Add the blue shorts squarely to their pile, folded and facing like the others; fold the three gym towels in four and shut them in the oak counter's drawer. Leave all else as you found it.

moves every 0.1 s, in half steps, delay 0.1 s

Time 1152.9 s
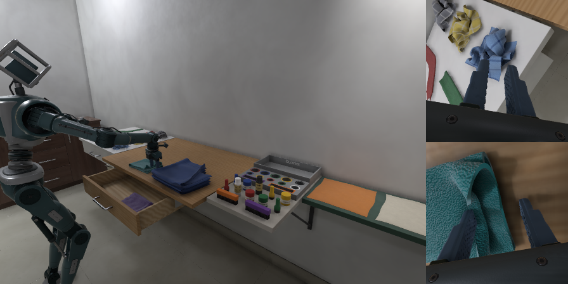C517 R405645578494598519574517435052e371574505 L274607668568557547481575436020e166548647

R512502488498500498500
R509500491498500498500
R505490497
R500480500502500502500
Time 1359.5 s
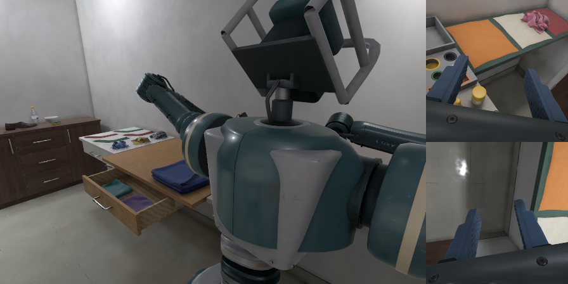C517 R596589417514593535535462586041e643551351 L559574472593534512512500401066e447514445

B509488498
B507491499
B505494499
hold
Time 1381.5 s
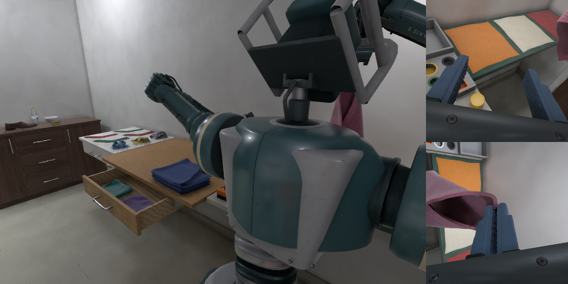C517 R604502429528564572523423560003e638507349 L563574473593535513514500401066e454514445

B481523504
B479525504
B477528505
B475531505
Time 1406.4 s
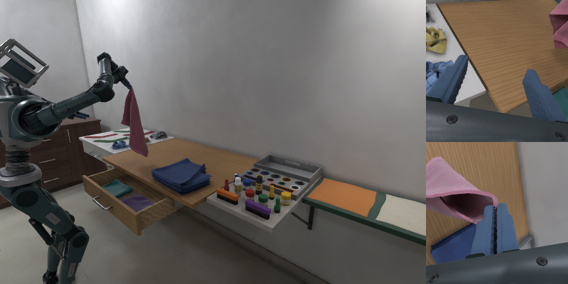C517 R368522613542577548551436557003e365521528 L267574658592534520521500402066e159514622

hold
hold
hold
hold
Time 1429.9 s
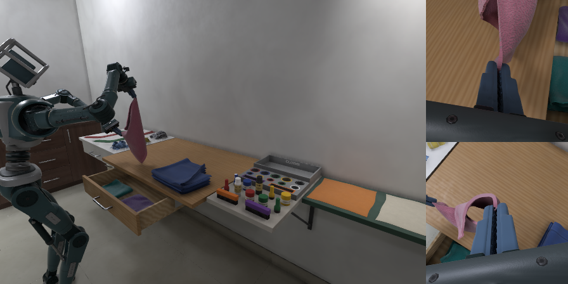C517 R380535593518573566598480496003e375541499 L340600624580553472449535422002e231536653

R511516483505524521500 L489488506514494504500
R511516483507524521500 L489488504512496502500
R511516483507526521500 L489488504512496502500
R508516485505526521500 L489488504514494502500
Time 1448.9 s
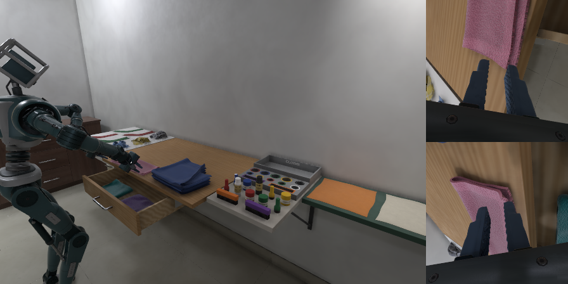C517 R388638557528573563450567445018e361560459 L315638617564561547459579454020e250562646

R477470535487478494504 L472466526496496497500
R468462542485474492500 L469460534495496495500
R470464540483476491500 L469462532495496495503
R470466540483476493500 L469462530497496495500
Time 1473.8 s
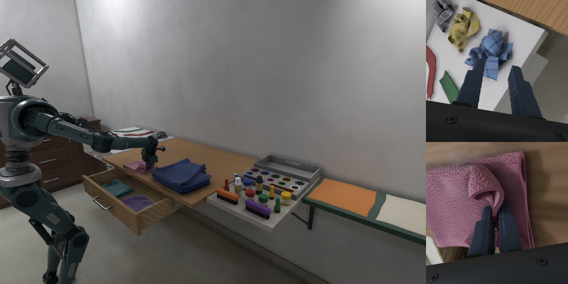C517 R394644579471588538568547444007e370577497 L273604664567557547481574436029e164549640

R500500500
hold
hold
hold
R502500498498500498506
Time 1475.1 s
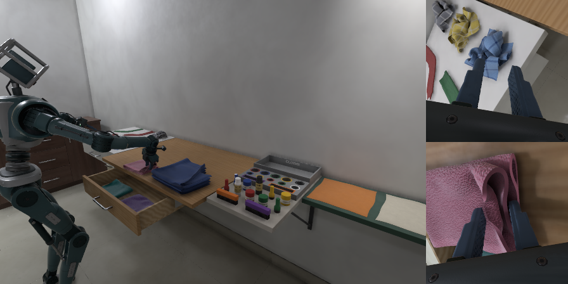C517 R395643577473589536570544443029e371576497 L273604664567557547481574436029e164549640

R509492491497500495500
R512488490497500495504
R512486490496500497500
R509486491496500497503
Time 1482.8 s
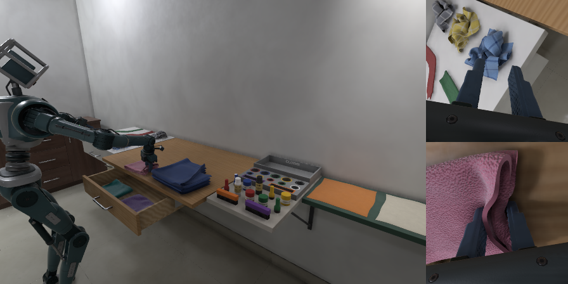C517 R395647576484596523573527438024e371575499 L273604664567557547481574436029e164549640

R503508496498500500495
hold
hold
hold
R503510496498500498493
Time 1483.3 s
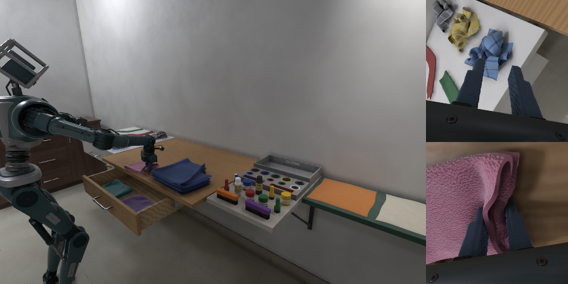C517 R395647576484596523573527438021e371575499 L273604664567557547481574436029e164550640

R503508496
hold
hold
R503510494498500500492
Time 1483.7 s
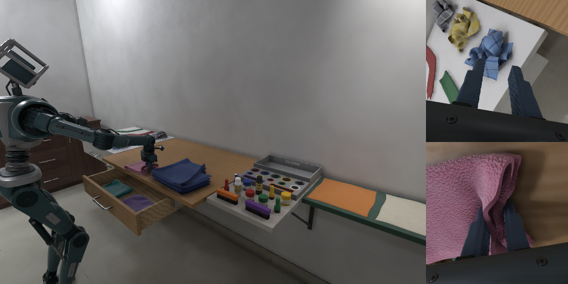C517 R395647576484596523573527438017e371574499 L273604664567557547481574436029e164549640

hold
R503510494496500497493
hold
R503510494498500500493
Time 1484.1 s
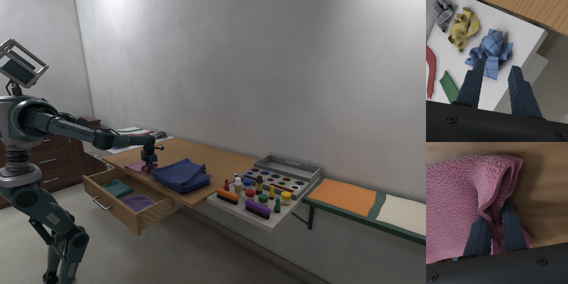C517 R395646576484596523574527438014e371574499 L273604664567557547481574436029e164549640

R503510494498500500500
hold
hold
hold
R500498498498500498500
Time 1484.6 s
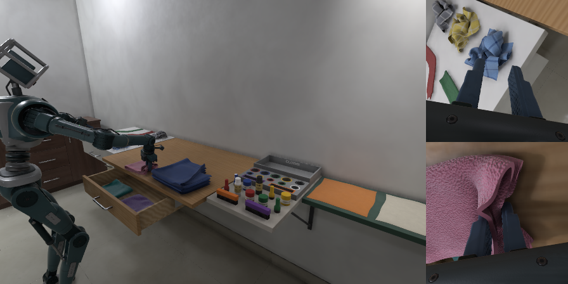C517 R395646576484596523574527438013e371574499 L273604664567557547481574436029e164549640

R499494496497502493500
R499490496495502491500
R496484499495500493500
R496480501497500493500
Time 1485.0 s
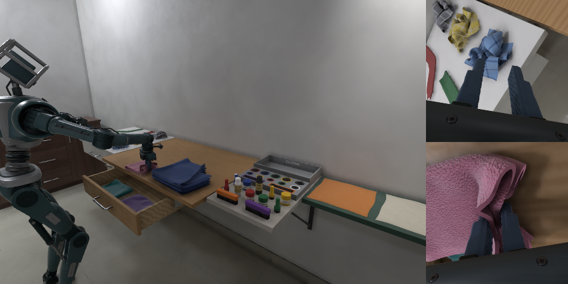C517 R395644576488597521574523437012e372573498 L273604664567557547481574436029e164550640

R493478503499502494500
R493476503499502496500
R493476505499500496500
R491476505499500496500
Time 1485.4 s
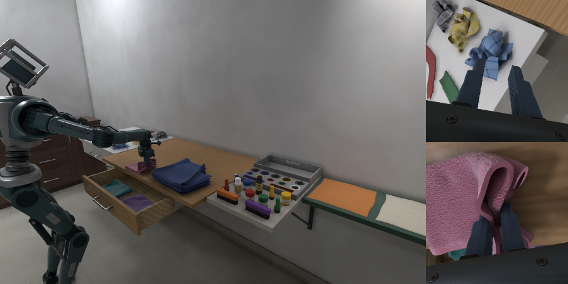C517 R394639576492598520574519436011e372571497 L273604664567557547481574436029e164550640

R489474504498500498500
R489474506498500498500
R491474509499500496500
R489474508
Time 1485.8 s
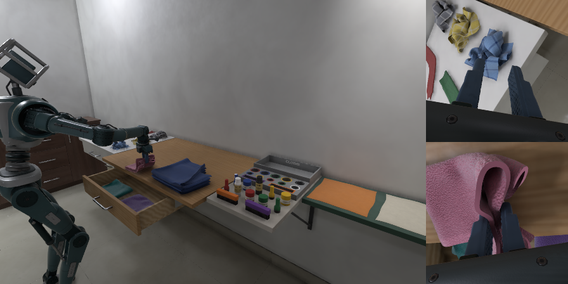C517 R391634578495598519575517436011e373569496 L273604664567557547481574436029e164549640

R489474508498500498500
R493482505498500498500
hold
hold
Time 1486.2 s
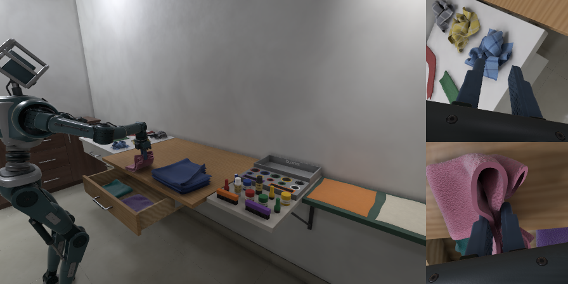C517 R390629579497598518575515436011e373567497 L273604664567557547481574436029e164549640

hold
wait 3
R491480507498500498500
R484462514499500496500
R479452517499502496500
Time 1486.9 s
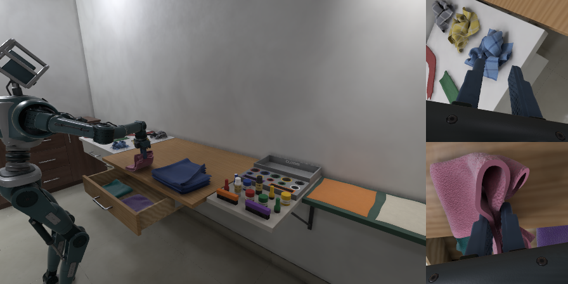C517 R388627580497598518575514436011e373567497 L273604664567557547481574436029e164550640

R482454515499502496500
R484456514499500496500
R484458512499500496500
R486458510497502495500
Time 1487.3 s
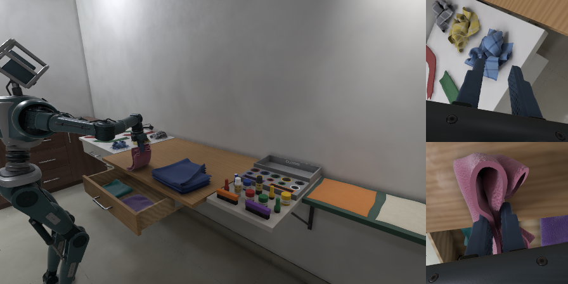C517 R385617583501598517575511435011e374564499 L273604664567557547481574436029e164549640

R489460506
R491458505499500496500
R490460503
R488458500498500498500
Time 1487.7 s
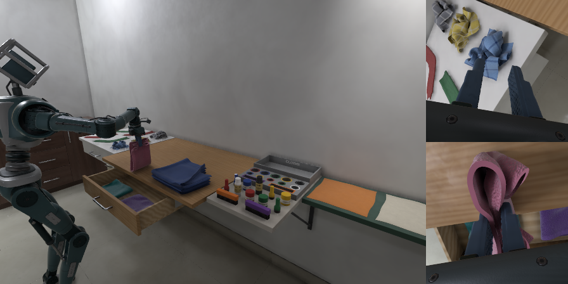C517 R382608584504599516575508435011e375561501 L273604664567557547481574436029e164550640

R486458498498502498500
R486460496
R485466492498500498500
R488472488499500496500
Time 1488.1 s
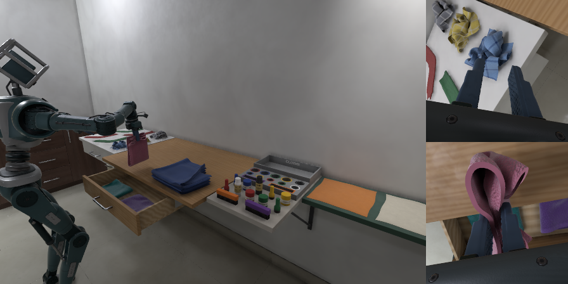C517 R379599584505599516575507434011e375558502 L273604664567557547481574436029e164549640

R488478486499500496500
R487484480
R487490476
R487494468
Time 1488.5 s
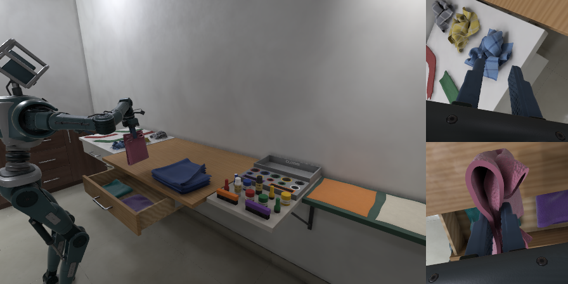C517 R376595580507599515575505434011e375556499 L273604664567557547481574436029e164549640

R484494459
R483494453500500498500
R483496451
R483496451
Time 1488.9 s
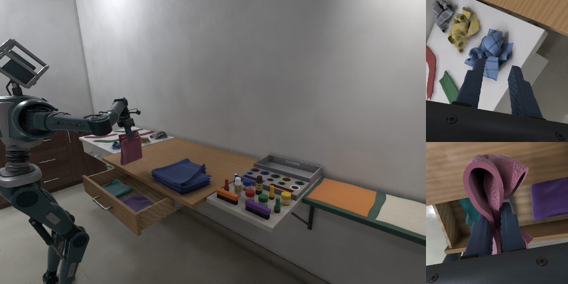C517 R373594571508598516575505434011e374555491 L273604664567557547481574436029e164550640

R483496451
R487498454500500500500
R488500458
R489502462
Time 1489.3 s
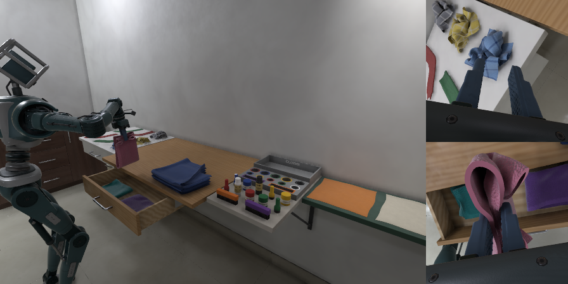C517 R370593561507598516575505434011e372554480 L273604664567557547481574436029e164550640

R493504465
R493508465
R493512465
R495514467
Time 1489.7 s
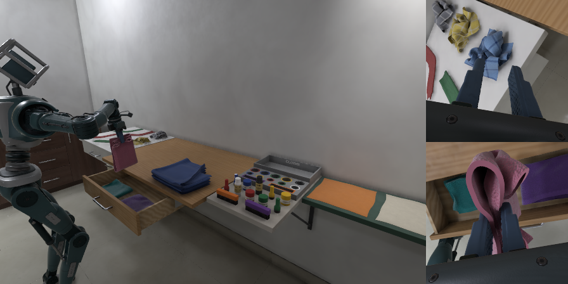C517 R368595553507598516575505434011e369553472 L273604664567557547481574436029e164550640

R497516467
R496520469
R498522473
R501522480
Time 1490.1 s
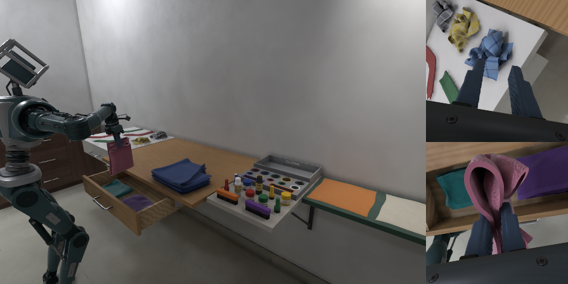C517 R367598546507598516575505434011e365553464 L273604664567557547481574436029e164550640

R502522484
R502522488
R504524488
R505528491
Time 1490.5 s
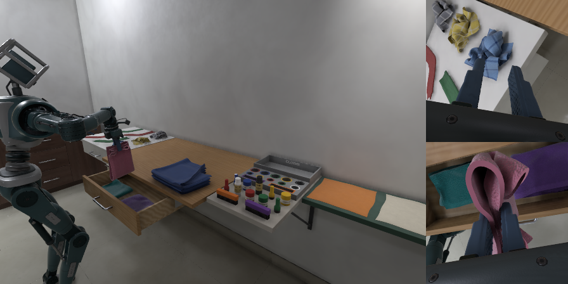C517 R367603543507598516575505434011e363552460 L273604664567557547481574436029e164550640

R505530493
R503532494
R503534494502500500500
R503536494
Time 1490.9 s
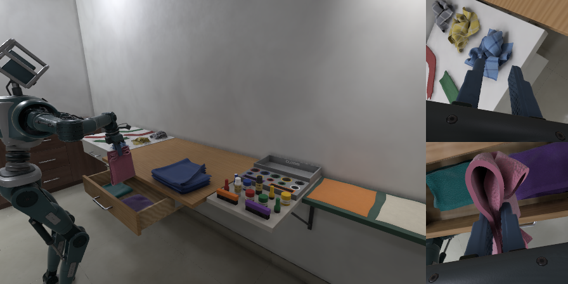C517 R368609542507598516575505434011e361552458 L273604664567557547481574436029e164550640

R503538494
R503540496
R503538496
R502524498
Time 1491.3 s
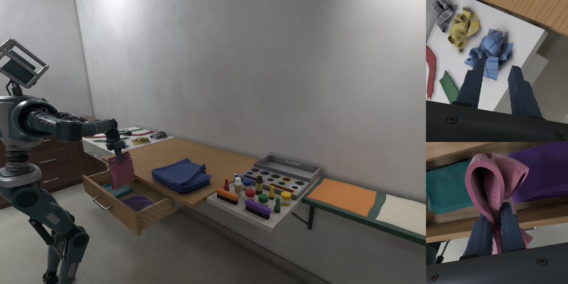C517 R368619541507598517575506434011e361553457 L273604664567557547481574436029e164549640

hold
hold
hold
hold
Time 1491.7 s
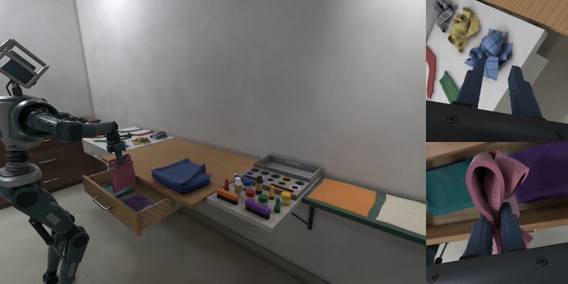C517 R369621541507598517575506434011e361553458 L273604664567557547481574436029e164549640

R500500500
hold
hold
hold
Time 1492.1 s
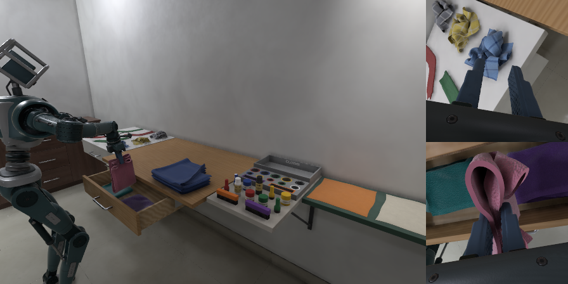C517 R369621541507598517575506434011e361553458 L273604664567557547481574436029e164550640

hold
hold
hold
hold
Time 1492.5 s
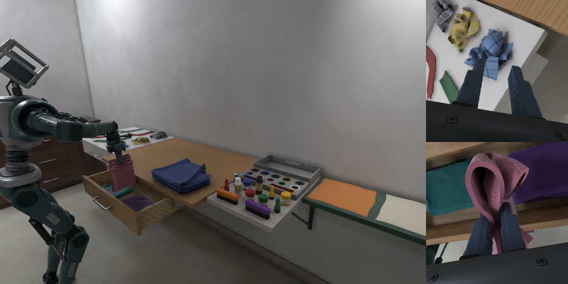C517 R368621541507598517575506434011e361553458 L273604664567557547481574436029e164550640

hold
hold
hold
R502508498502500500500
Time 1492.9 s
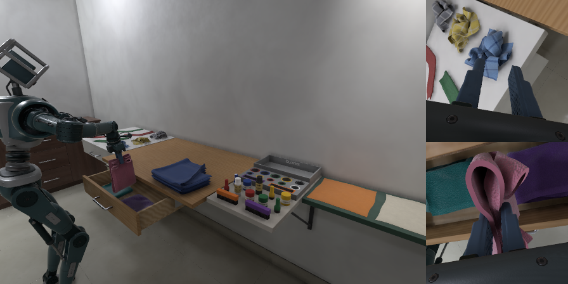C517 R368621541507598517575506434011e361553458 L273604664567557547481574436029e164550640

R505518497
R507522493502502502500
R507522493
R509520493502500502500
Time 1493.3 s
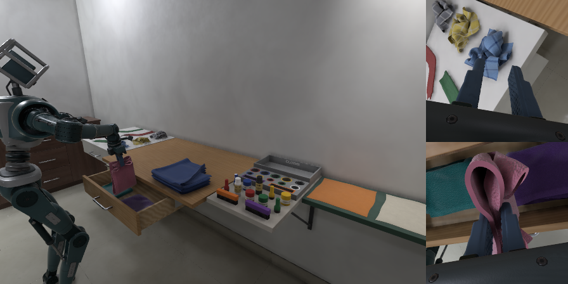C517 R370624540505598519575508434011e361554457 L273604664567557547481574436029e164550640

R509520491
R510522489
R512522490502502502500
R514522490504502503500
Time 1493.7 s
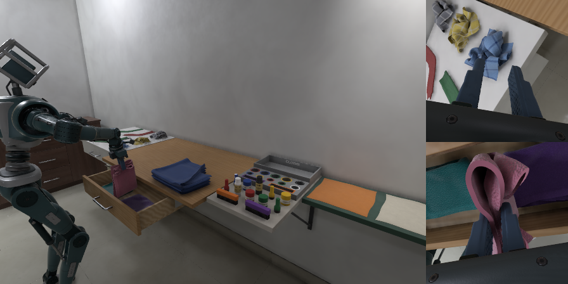C517 R372629538504598519575510434011e360554456 L273604664567557547481574436029e164550640

R514522490504500503500
R516522488503500505500
R518520487503500505500
R519522483505500505500
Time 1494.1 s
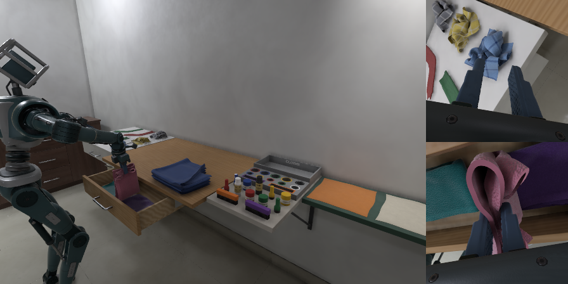C517 R375634535501598522574514434011e359553455 L273604664567557547481574436029e164550640

R519522483505500505500
R521522483505500505500
R521522483503500505500
R521522481503500505500
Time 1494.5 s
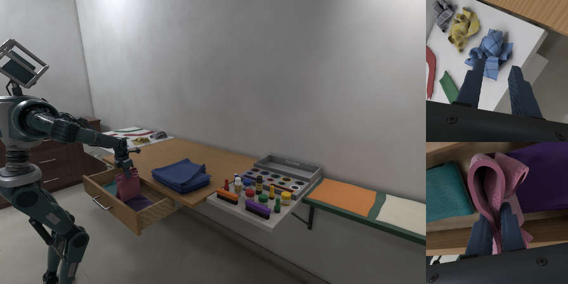C517 R379639532498597525574518435011e359553454 L273604664567557547481574436029e164550640

R521522483505500505500
R519524483
R518524485504500503500
R520522485503500505500
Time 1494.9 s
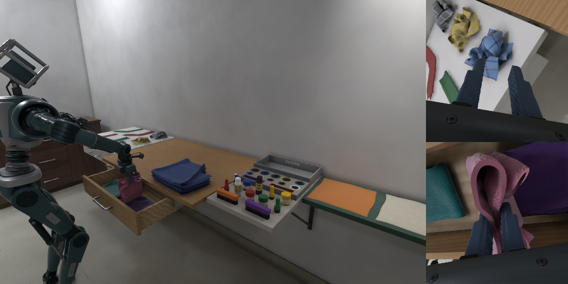C517 R383643528496596527573521435011e358553454 L273604664567557547481574436029e164550640

R520522485503500505500
R521524483503500505500
R519524483503500505500
R518524485504500503500
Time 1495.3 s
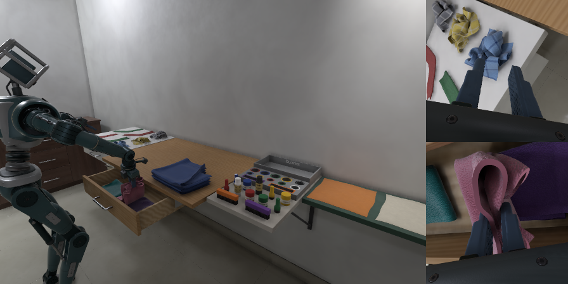C517 R388649524493595530573525436011e359555455 L273604664567557547481574436029e164550640

R518524485504500503500
R518522485503502505500
R518522487503500505500
R518522487504500503500
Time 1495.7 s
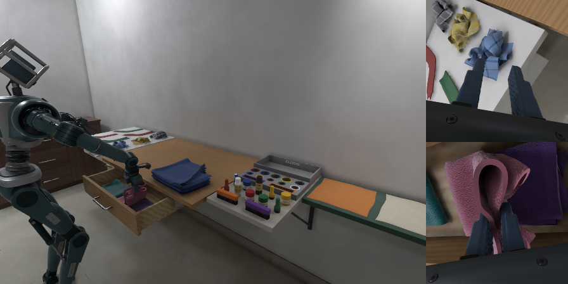C517 R392653521491594532572528436011e360557457 L273604664567557547481574436029e164550640

R516522484
R516522486502500502500
R516522488e508508513
R516522486502500502500e510506516
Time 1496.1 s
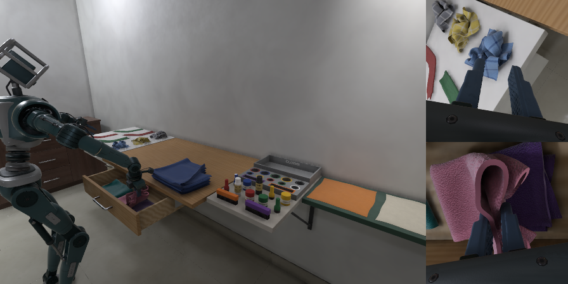C517 R396659518489594533571531437011e361559459 L273604664567557547481574436029e164550640

R516520488e504510511
R514522488502500502500e504514511
R514522486
R516518490502500502500
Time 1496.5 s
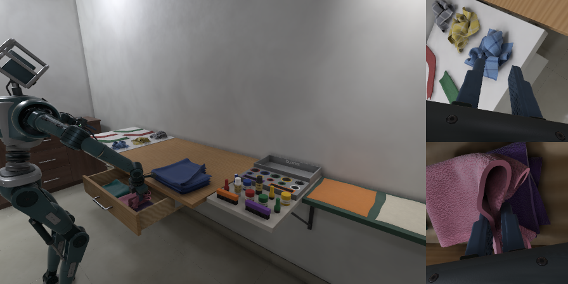C517 R399664515488593534571532437011e363561461 L273604664567557547481574436029e164549640

R512518490
R507512493
hold
hold
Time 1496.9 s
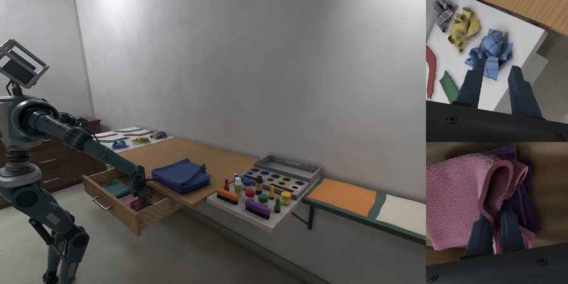C517 R401667513487593534571533438011e364564464 L273604664567557547481574436029e164550639

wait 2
R500504498
R500508498
R502508498
R502506498502500502508
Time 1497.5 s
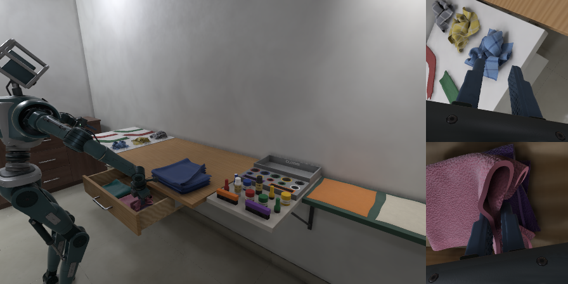C517 R401668513488593534571532437011e364564464 L273604664567557547481574436029e164550639

hold
R500500498500500500510
R503498496498500498507
R503498496498500498506
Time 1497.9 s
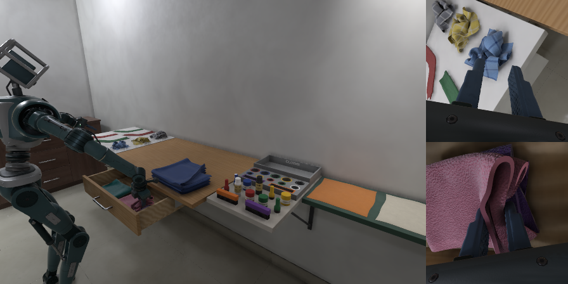C517 R402668512487593535571533438023e364565464 L273604664567557547481574436029e164550639

hold
R502498498500500500516
R502496498
R502494498500500500511
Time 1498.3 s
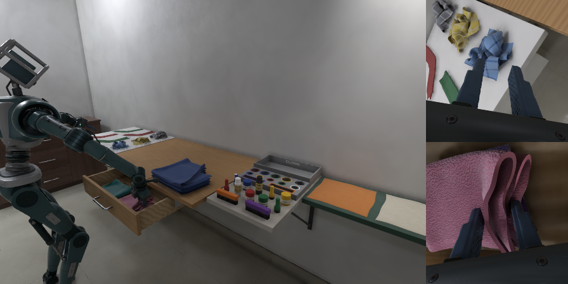C517 R402668512488593534571532437038e364565464 L273604664567557547481574436029e164550639

R502494498
R502494498498500498500
R505490497
R505484497498500498500
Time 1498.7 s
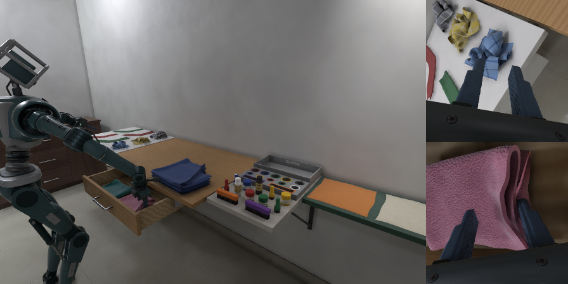C517 R403667512489593534571531437049e364564464 L273604664567557547481574436029e164550639

R505476497496500497500
R504472499497500495500
R505468497497500495500
R504468499496500497500
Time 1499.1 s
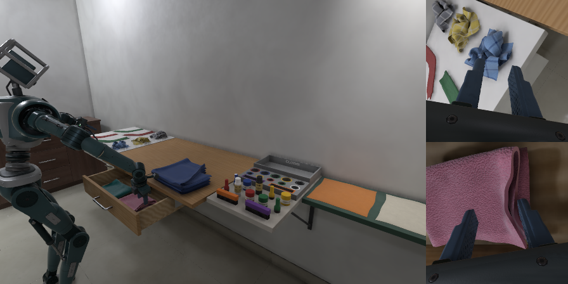C517 R404662511491594531572528437049e363561461 L273604664567557547481574436029e164550640

R502470498497500495500
R500470502497500495500
R497468504495500495500
R497468506495500493497
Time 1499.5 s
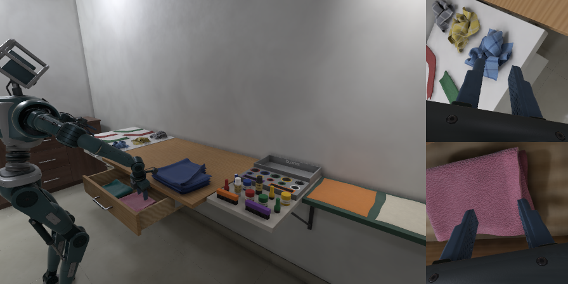C517 R404655511494596529573524436049e361557458 L273604664567557547481574436029e164550640

R495470505495500493500
R493470507495500495500
R492466511495500495500
R490468511495500495500
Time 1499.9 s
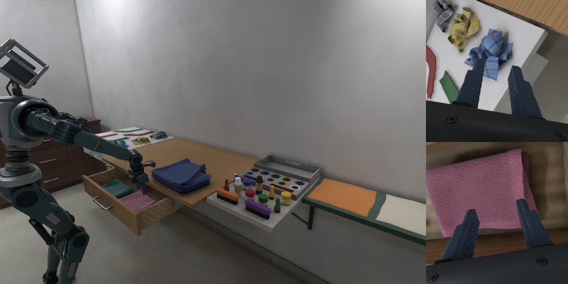C517 R403649512498597525574518435046e359554455 L273604664567557547481574436029e164550640

R493482505
R497494504
R500500502500500500500
hold
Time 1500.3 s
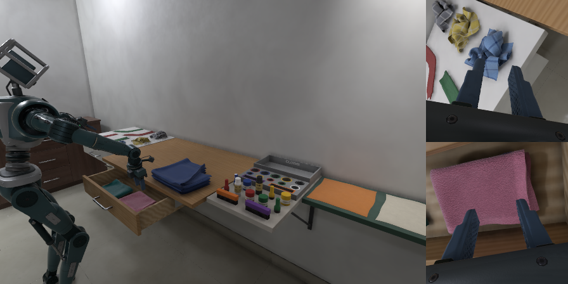C517 R402644513501597522574515434046e358553454 L273604664567557547481574436029e164550640

R500500500
R496498499500500500496
R471492502502500500500
R447484502502500502495
R435482503502500502500
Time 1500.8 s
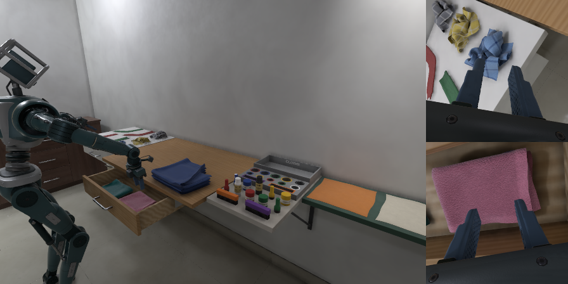C517 R400644514501597523574515435042e357552452 L273604664567557547481574436029e164550639

R433486502502500502496
R435490503502500502500
R437492503504500503496
R437494503503500505500
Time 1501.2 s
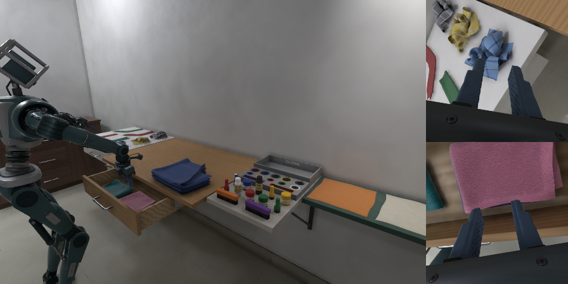C517 R385640514500597524574516435034e352547447 L273604664567557547481574436029e164550640

R437498503
R435502501501500504500
R431504502501498504500
R427508499501498504500
